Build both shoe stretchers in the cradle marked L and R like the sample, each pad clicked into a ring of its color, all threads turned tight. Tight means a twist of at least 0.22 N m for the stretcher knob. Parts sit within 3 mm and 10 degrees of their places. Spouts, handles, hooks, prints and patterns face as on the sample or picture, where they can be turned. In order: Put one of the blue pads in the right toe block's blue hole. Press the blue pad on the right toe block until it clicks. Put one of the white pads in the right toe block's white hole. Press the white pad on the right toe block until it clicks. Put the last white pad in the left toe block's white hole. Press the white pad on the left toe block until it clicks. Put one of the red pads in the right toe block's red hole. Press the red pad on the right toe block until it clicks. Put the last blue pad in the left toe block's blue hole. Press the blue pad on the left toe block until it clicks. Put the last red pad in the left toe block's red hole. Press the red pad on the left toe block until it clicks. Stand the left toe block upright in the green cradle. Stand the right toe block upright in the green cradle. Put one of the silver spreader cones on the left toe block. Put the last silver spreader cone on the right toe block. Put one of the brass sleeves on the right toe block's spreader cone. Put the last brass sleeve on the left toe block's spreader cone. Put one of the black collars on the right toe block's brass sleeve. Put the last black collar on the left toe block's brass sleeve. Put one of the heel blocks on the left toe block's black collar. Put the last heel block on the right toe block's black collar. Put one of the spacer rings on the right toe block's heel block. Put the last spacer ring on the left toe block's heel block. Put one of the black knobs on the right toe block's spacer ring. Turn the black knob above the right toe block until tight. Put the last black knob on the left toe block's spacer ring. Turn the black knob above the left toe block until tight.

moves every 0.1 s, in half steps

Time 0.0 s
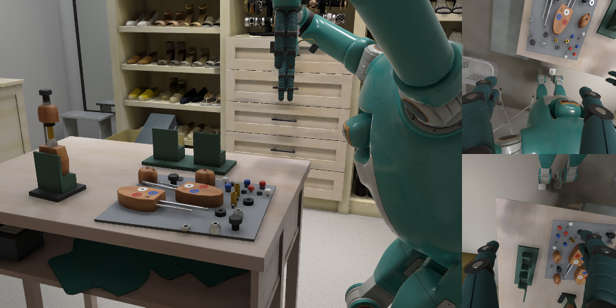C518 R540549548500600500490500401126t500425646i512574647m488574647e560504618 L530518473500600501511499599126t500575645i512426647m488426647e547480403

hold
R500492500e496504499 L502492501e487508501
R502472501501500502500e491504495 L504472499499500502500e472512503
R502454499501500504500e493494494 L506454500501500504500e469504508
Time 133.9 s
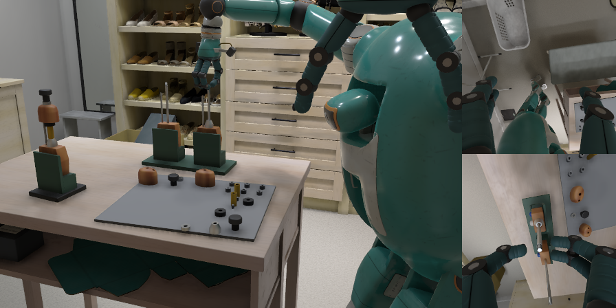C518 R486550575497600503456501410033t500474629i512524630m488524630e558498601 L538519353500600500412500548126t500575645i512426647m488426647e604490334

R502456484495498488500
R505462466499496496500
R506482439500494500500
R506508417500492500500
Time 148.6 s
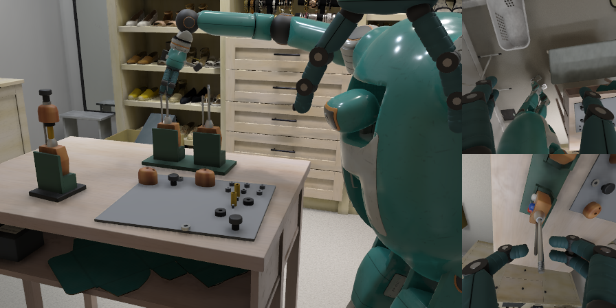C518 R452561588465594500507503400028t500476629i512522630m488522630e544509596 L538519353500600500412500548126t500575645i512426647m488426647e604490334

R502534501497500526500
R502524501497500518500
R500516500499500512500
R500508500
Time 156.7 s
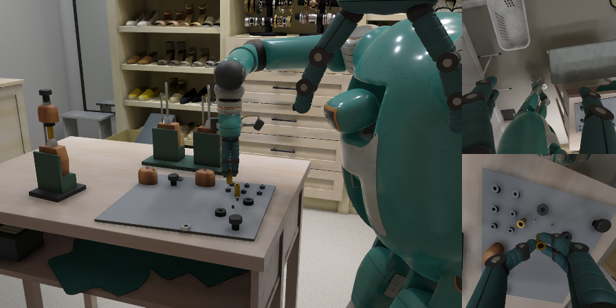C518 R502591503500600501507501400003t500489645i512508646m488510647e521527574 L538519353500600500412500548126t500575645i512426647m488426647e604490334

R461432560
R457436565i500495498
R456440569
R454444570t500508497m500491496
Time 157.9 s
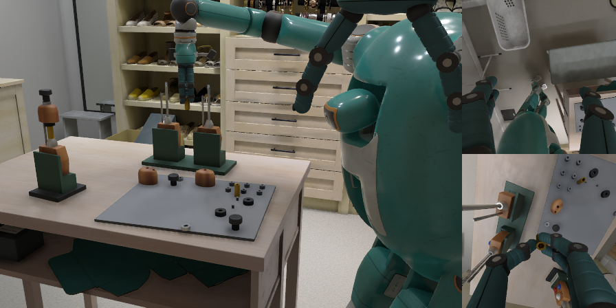C518 R471553554502600501507501400002t500489645i512507646m488510647e535507589 L538519353500600500412500548126t500575645i512426647m488426647e604490334

R450456577
R450458576
R450458577
R450460577
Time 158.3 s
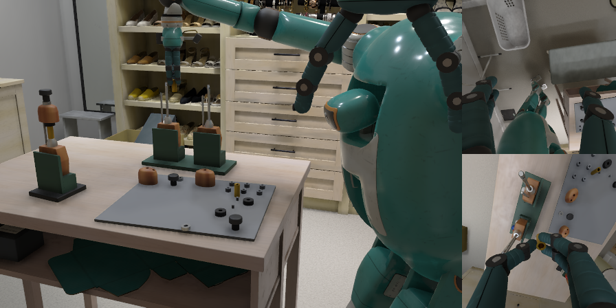C518 R460543571502600501507501400002t500489645i512507646m488510647e531505585 L538519353500600500412500548126t500575645i512426647m488426647e604490334

R453464574
R454468570
R462478556
R472488540
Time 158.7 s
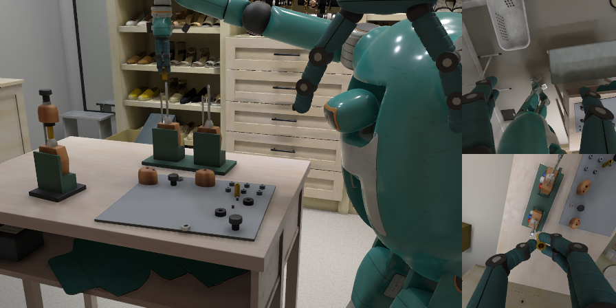C518 R452538585503600500507500400002t500489645i512507646m488510647e522501574 L538519353500600500412500548126t500575645i512426647m488426647e604490334

R483496524
R492500512
R496502505
R498502501
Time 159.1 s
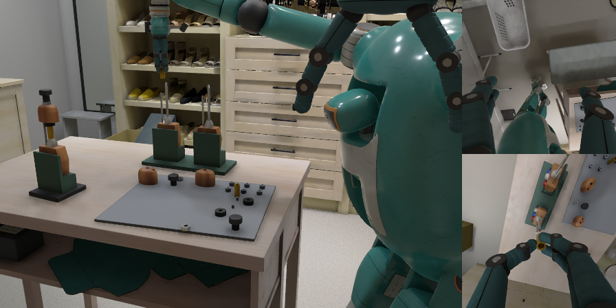C518 R451537588502600501507501400002t500489645i512507646m488510647e519499569 L538519353500600500412500548126t500575645i512426647m488426647e604490334

hold
hold
hold
R508504500499500502500
R516506500
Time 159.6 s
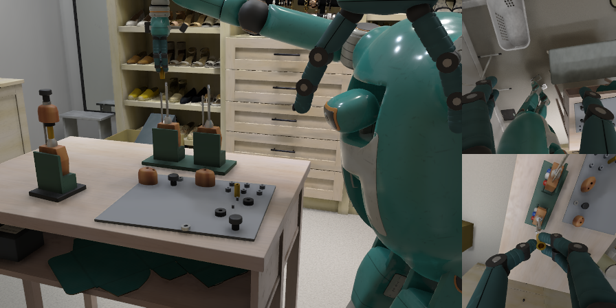C518 R451538587501600501507501400002t500489645i512507646m488510647e520500571 L538519353500600500412500548126t500575645i512426647m488426647e604490334

R515510504
R508514502
R502516499
R501516498
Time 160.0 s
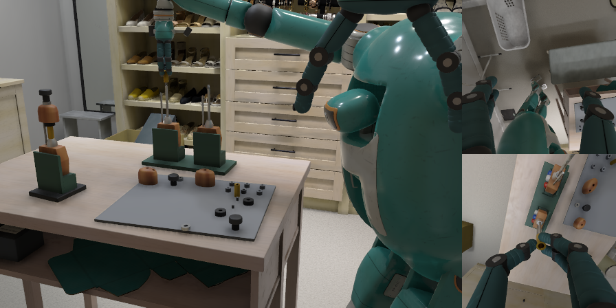C518 R453541588501600501507501400002t500489645i512507646m488510647e524502577 L538519353500600500412500548126t500575645i512426647m488426647e604490334

R498526499e508506510
R498542499e511514513
R500556500
R500560500
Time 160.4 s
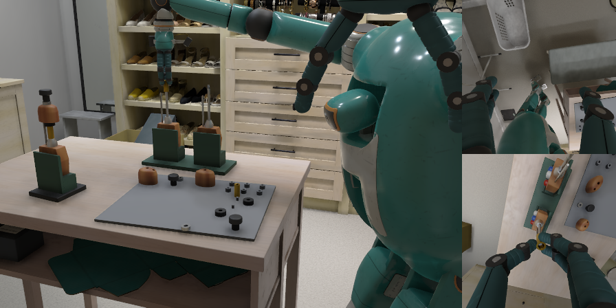C518 R453549588501600501507501400002t500489645i512507646m488510647e525506579 L539519353500600500412500548126t500575645i512426647m488426647e604490334

R500566500
R500562500
R500554500
R500544500
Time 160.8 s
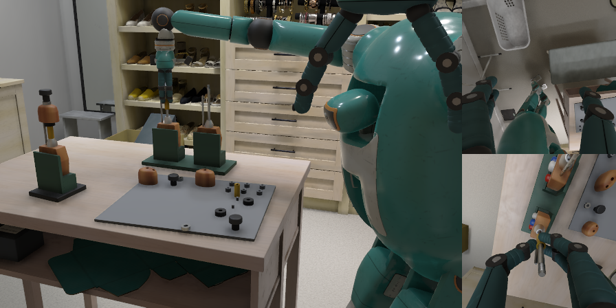C518 R453563588501600502507501400002t500489645i512507646m488510647e527512582 L538519353500600500412500548126t500575645i512426647m488426647e604490334

R498532499
R498522499
R500510500i500496498m500489495
hold
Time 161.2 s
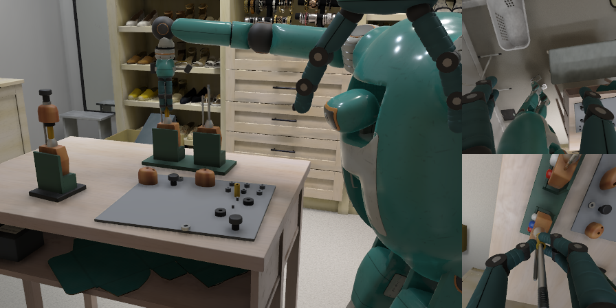C518 R453568588501600501507501400002t500489645i512507646m488510647e527514582 L538519353500600500412500548126t500575645i512426647m488426647e604490334

hold
hold
R500500500500498500500t500505498i500498499m500495498
R500500500500496500500t500501500i500500501m500500501
R500502500500496500500t500499500i500502500m500502500
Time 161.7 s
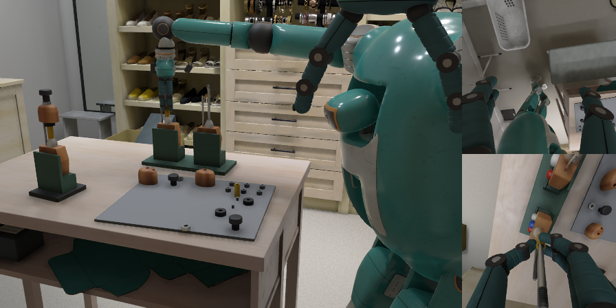C518 R453568588501600501508501400003t500488645i512508646m488510647e527514583 L538519353500600500412500548126t500575645i512426647m488426647e604490334

R500500500t500497500i500503500m500503500
R500490500500502500500t500496499i500504499m500504499
R498474499500504500500t500493500i500510500m500507500
R500452500t500494500i500510500m500507500
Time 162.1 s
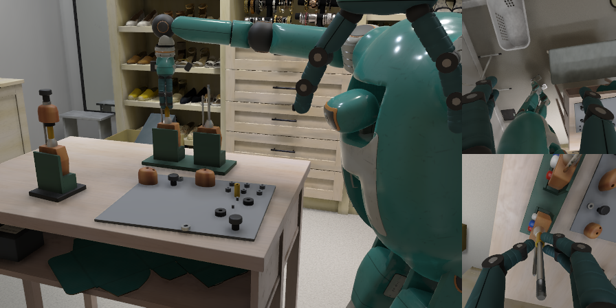C518 R453565588501600501508501400012t500484645i512512646m488515646e527513582 L538519353500600500412500548126t500575645i512426647m488426647e604490334

R500434500t500497501i500507501m500504500
R502422501i500503501
R501420498
R504430495e497462487
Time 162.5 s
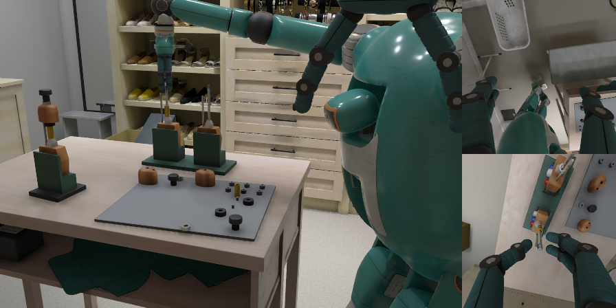C518 R453549588501600501507501400021t500481646i512519647m488518646e525506579 L538519353500600500412500548126t500575645i512426647m488426647e604490334

R509446488
R525472470
R539498448
R551522435
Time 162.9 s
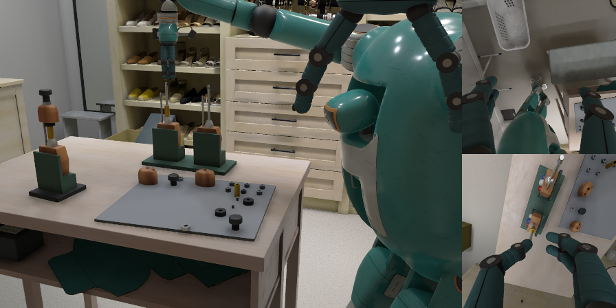C518 R457542583501600501507501400021t500481646i512519647m488518646e530503583 L538519353500600500412500548126t500575645i512426647m488426647e604491334

R554538430
R555548428
R555554428
R555556428e524506519
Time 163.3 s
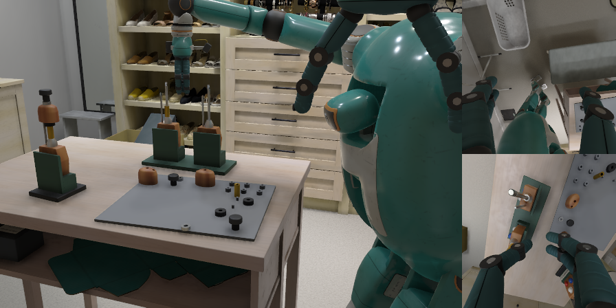C518 R470552565500600502507502400021t500481646i512519647m488518646e538506591 L538519353500600500412500548126t500575645i512426647m488426647e604491334

R553558429
R553558429
R553564429
R550560431
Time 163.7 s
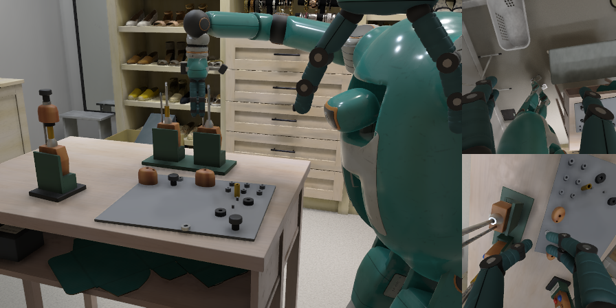C518 R481565549500600502507502400021t500481646i512519647m488518646e540509593 L538519353500600500412500548126t500575645i512426647m488426647e604490334

R552560431
R552560431
R551560433
R551560433
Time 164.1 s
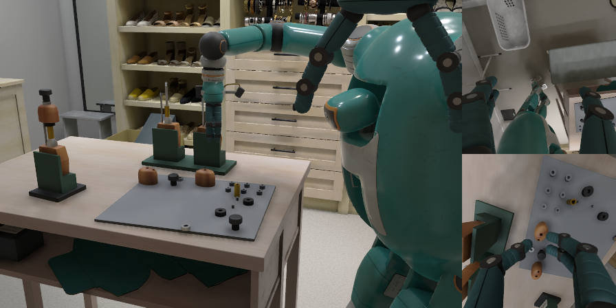C518 R492579534500600502507502400021t500481646i512519647m488518646e537515592 L538519353500600500412500548126t500575645i512426647m488426647e604490334

R550560433e472530480
R549560435
R546554438
R537540450
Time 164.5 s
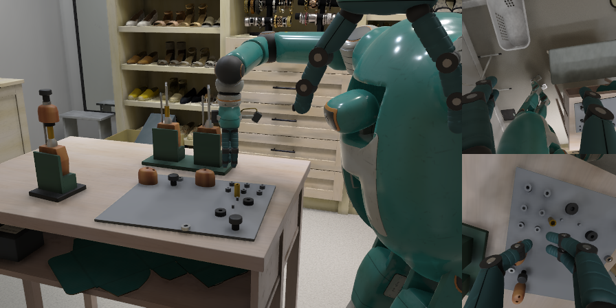C518 R502590521500600501508501400021t500481646i512519647m488518646e531522587 L538519353500600500412500548126t500575645i512426647m488426647e604491334

R528530466
R515518481
R506510491
R503504497
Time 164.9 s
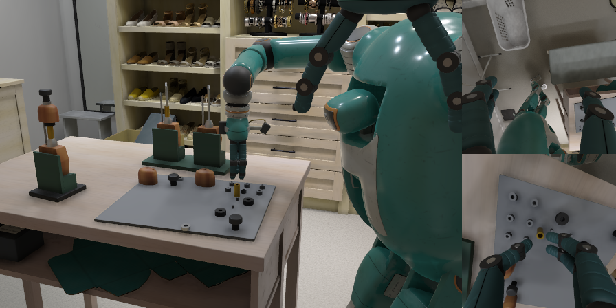C518 R507596514500600501508501400021t500481646i512519647m488518646e528527584 L538519353500600500412500548126t500575645i512426647m488426647e604490334

hold
R500500500
hold
hold
R500510500
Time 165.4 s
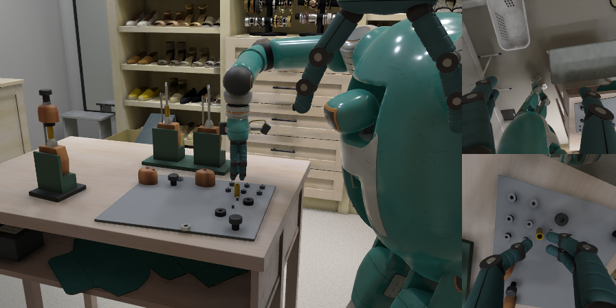C518 R507596514500600501508501400021t500481646i512519647m488518646e528527583 L538519353500600500412500548126t500575645i512426647m488426647e604490334

R500522500
R500530500
R500530500
R500524500
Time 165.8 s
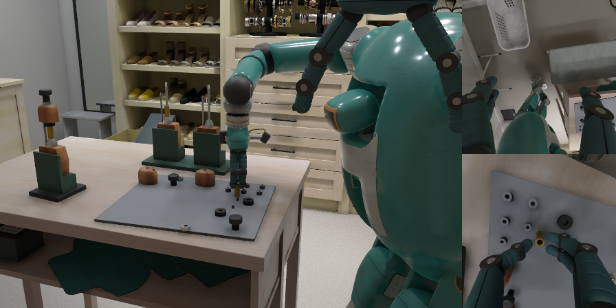C518 R507602514500600501508501400021t500481646i512519647m488518646e528530583 L538519353500600500412500548126t500575645i512426647m488426647e604490334

R500518500
hold
R500502500
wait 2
Rt500506500i500495500m500495500
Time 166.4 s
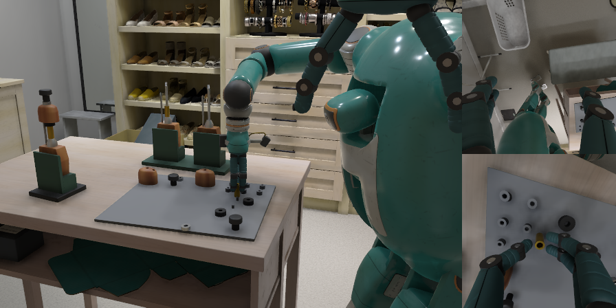C518 R507604514500600501508501400020t500481646i512519647m488518646e528531583 L538519353500600500412500548126t500575645i512426647m488426647e604490334

hold
Rt500506500i500494500
Rt500506500i500494500m500495500
Rt500506500i500494500m500495500
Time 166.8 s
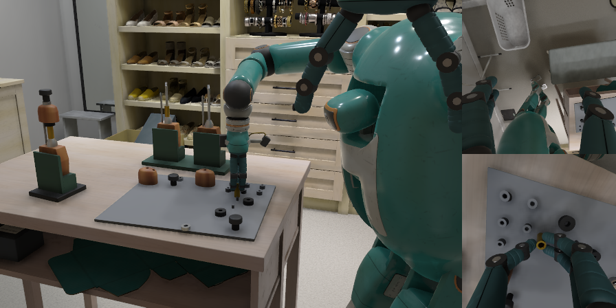C518 R507604514500600501508501400007t500488646i512513647m488513647e528531583 L538519353500600500412500548126t500575645i512426647m488426647e604490334

Rt500506500i500494500m500495500
Rt500502499i500498499m500499500
Rt500506497i500495498m500497499
Rt500510495i500492496m500494497
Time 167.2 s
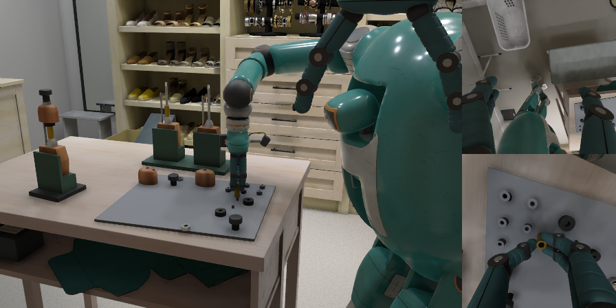C518 R507604514500600501508501400005t500490646i512512647m488512647e528531583 L538519353500600500412500548126t500575645i512426647m488426647e604490334

Rt500512494i500490496m500492496
hold
Ri500490496m500492497
hold
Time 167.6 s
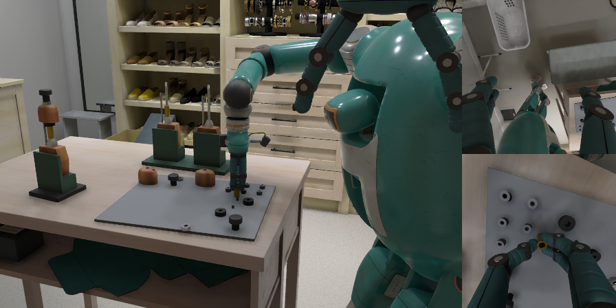C518 R507604514500600501508501400003t500491645i512511647m488511646e528531583 L538519353500600500412500548126t500575645i512426647m488426647e604490334

hold
R500490500
R499474502501500498500
R498452508
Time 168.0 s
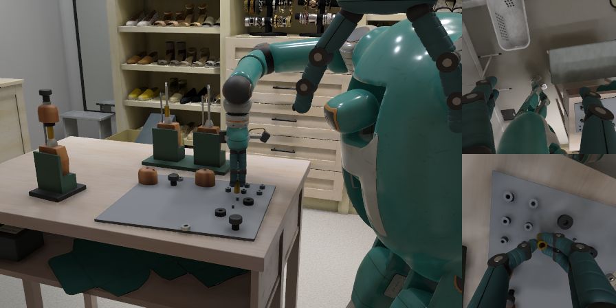C518 R507600514500600501508501400003t500491645i512511647m488511646e528530583 L538519353500600500412500548126t500575645i512426647m488426647e604491334

R493432517
R487420532
R482416545
R477418554
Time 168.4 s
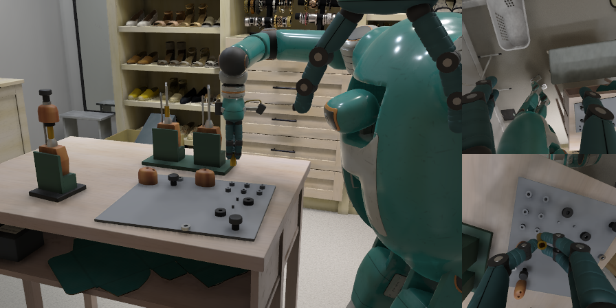C518 R504585520500600501508501400003t500491645i512511647m488511646e532519588 L538519353500600500412500548126t500575645i512426647m488426647e604490334

R475420560
R474422565
R473424567
R473426569
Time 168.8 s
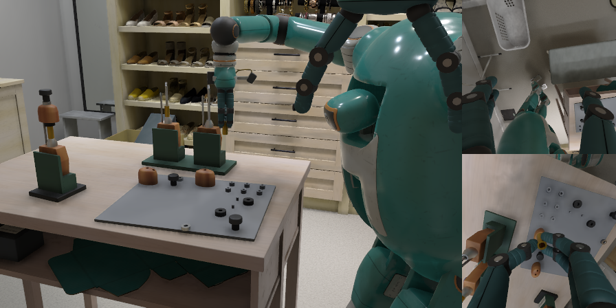C518 R498565536501600501508501400003t500491645i512511647m488511646e542509595 L538519353500600500412500548126t500575645i512426647m488426647e604490334

R472428571e537460516
R470430573
R470434573
R469436576
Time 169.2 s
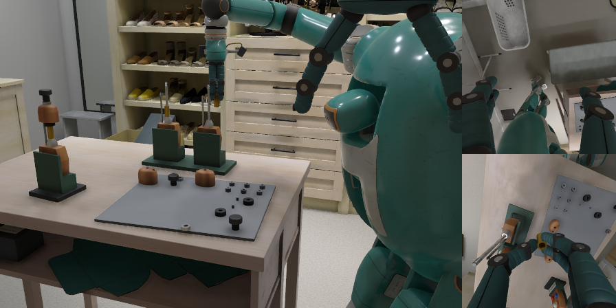C518 R492550553501600501507501400003t500491645i512511647m488511646e549502598 L538519353500600500412500548126t500575645i512426647m488426647e604490334

R468438578
R468446578
R469454576
R474468563
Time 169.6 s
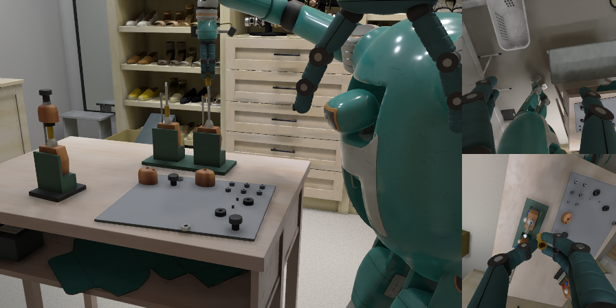C518 R486538570501600501507501400003t500491645i512511647m488511646e551499598 L538519353500600500412500548126t500575645i512426647m488426647e604491334

R481482547
R489494526
R494498513
hold
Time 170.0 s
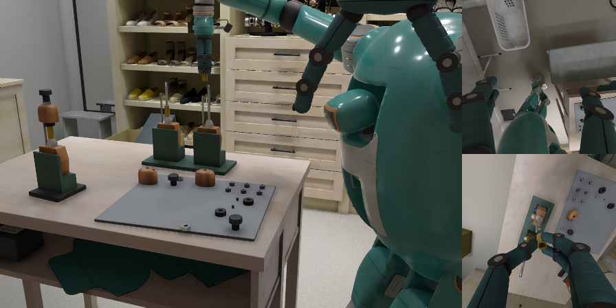C518 R484537575502600501507501400003t500491645i512511647m488511646e550499598 L538519353500600500412500548126t500575645i512426647m488426647e604491334

R499500502
hold
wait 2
R510504501501502502500
R518510501
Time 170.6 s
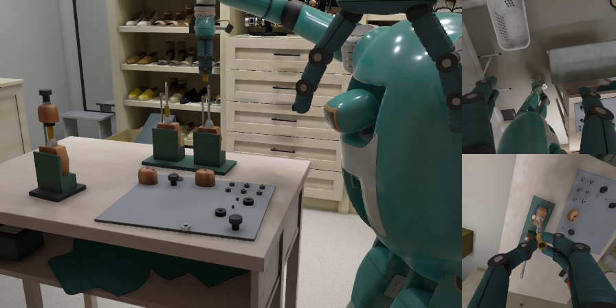C518 R485538576500600502506502400003t500491645i512511647m488511646e552499598 L538519353500600500412500548126t500575645i512426647m488426647e604491334

R514514502
R506516502
R502516501
R501516498
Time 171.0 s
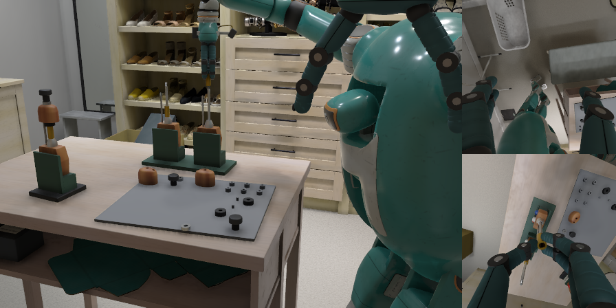C518 R486541576500600502506502400003t500491645i512511647m488511646e554499599 L538519353500600500412500548126t500575645i512426647m488426647e604491334

R500526500
R500540500
R500554500
R498562499
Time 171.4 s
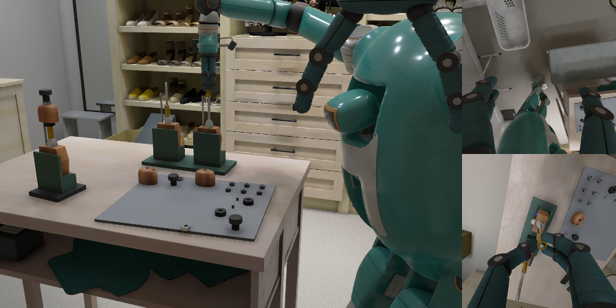C518 R486551576500600502507502400003t500491645i512511647m488511646e555500600 L538519353500600500412500548126t500575645i512426647m488426647e604490334

R498564501t500510496i500489495m500491496
R500562500
R500556500e503506503
R500546500e500500500
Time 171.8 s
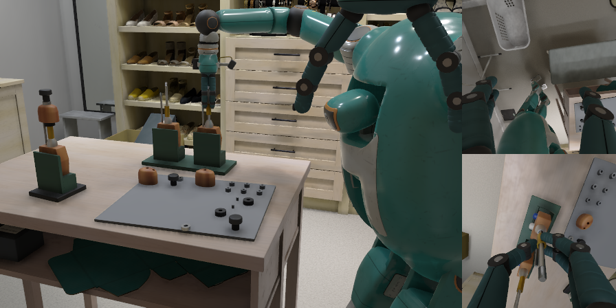C518 R486564576501600502507502400003t500490646i512510646m488510646e556503601 L538519353500600500412500548126t500575645i512426647m488426647e604490334

R500532500e500500500
R500520500e501508502
R500512500e501508502
hold
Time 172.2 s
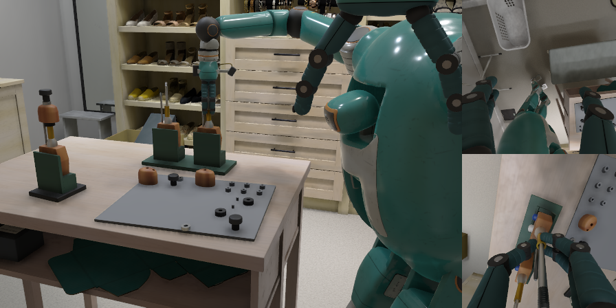C518 R486568576500600502507502400003t500490646i512510646m488510646e555504601 L538519353500600500412500548126t500575645i512426647m488426647e604491334

hold
Ri500491497
R500502500t500508497i500493498m500494498
R500502500500498500500t500503499i500498499m500498499
R500502500500496500500t500499500i500501500m500501500
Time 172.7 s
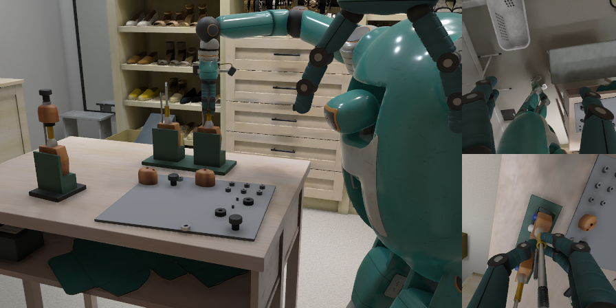C518 R486568576500600502507502400004t500490646i512511647m488510646e556504601 L538519353500600500412500548126t500575645i512426647m488426647e604491334

Rt500498500i500502500m500502500
R500500500t500497500i500503500m500503500
R500488500t500496500i500504500m500504500
R500472500498502499500t500487499i500513499m500514500
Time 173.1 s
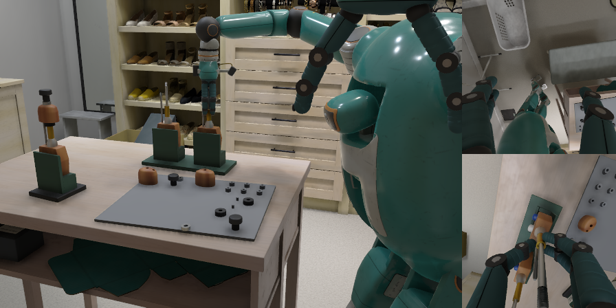C518 R486567576500600502509502400010t500486646i512514647m488513646e556503601 L538519353500600500412500548126t500575645i512426647m488426647e604491334

R499450502498504499500i500511500m500512501
R499432502500502500500m500508500
R500422500t500496500m500503500
R501420498
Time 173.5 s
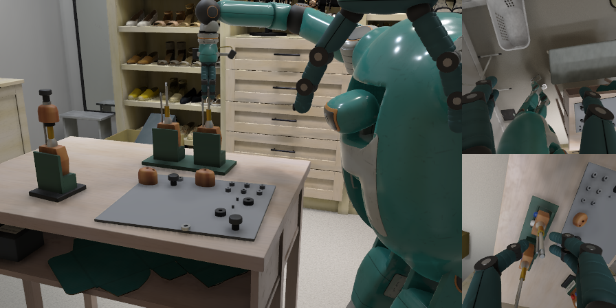C518 R486553576500600501507501400032t500475645i512524646m488524646e556501601 L538519353500600500412500548126t500575645i512426647m488426647e604491334

R503428490
R502444478
R505470452
R510496426e477496487
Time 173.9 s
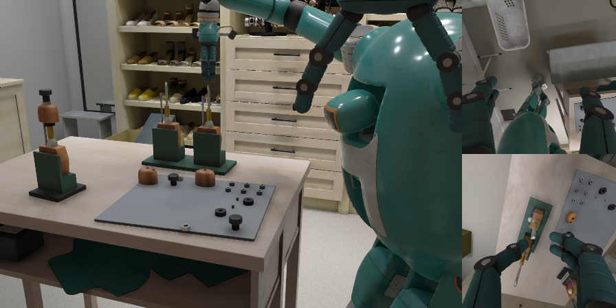C518 R487541570500600501507501400033t500474645i512524646m488525646e553499599 L538519353500600500412500548126t500575645i512426647m488426647e604491334

R512518412
R513532406
R512548404
R511548406
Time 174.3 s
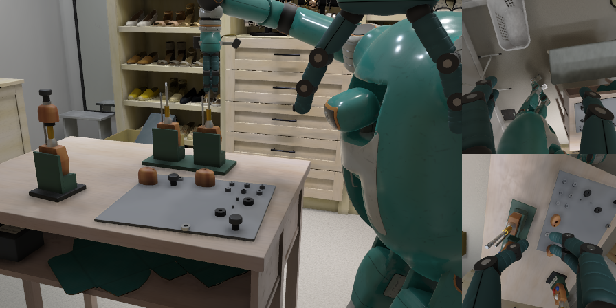C518 R489548550500600502507502400033t500474645i512524647m488525646e545502595 L538519353500600500412500548126t500575645i512426647m488426647e604490334

R513552408
R512556410
R512560412
R511560414e448530461
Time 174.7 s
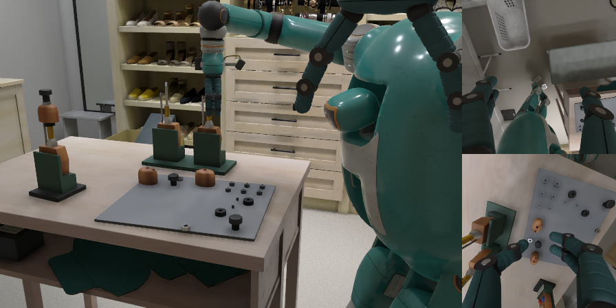C518 R491560530500600502507502400033t500474645i512524647m488525646e534509589 L538519353500600500412500548126t500575645i512426647m488426647e604490334

R511562414e450530457
R511564416
R510564418
R510572420
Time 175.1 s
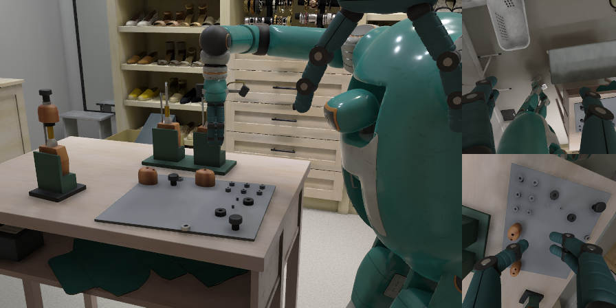C518 R493574511500600502507502400033t500474645i512524647m488525646e523517578 L539519353500600500412500548126t500575645i512426647m488426647e604490334

R509574422
R510576426
R508576432
R509574438
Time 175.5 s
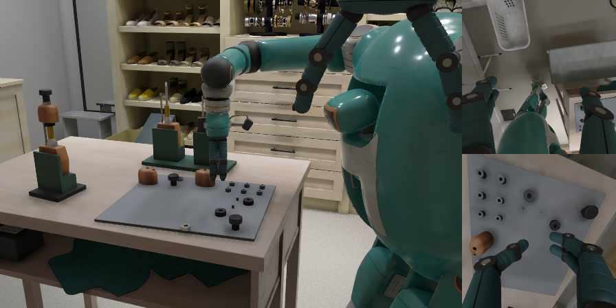C518 R495589496500600502507502400033t500474645i512524647m488525646e515528565 L538519353500600500412500548126t500575645i512426647m488426647e604490334

R507560452
R505544468
R502526484
R502512492
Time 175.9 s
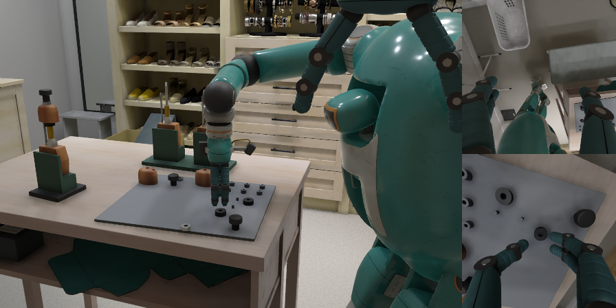C518 R496602486500600501507501400033t500474645i512524647m488525646e513535557 L538519353500600500412500548126t500575645i512426647m488426647e604490334

R501504498
hold
hold
hold
hold
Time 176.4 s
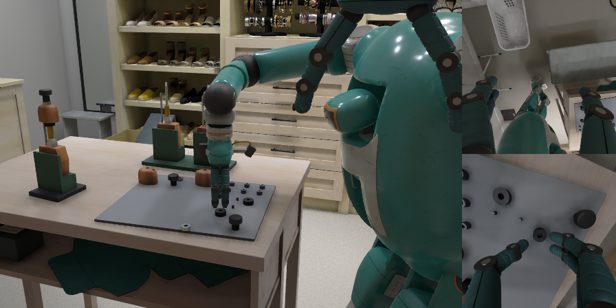C518 R496602486499600501507501400033t500474645i512524647m488525646e513536557 L538519353500600500412500548126t500575645i512426647m488426647e604490334

R500510500
R502520499
R504526499
R502526501
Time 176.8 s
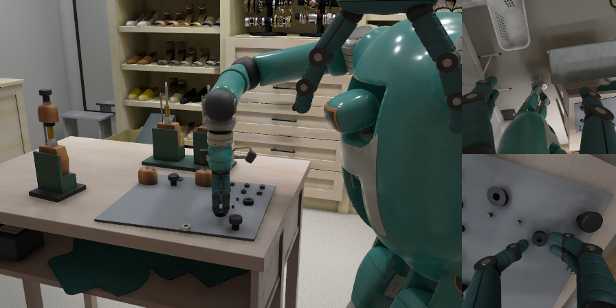C518 R497606486500600501507501400033t500474645i512524647m488525646e513538557 L538519353500600500412500548126t500575645i512426647m488426647e604490334

R500524500
R500516500
R500508500
hold
hold
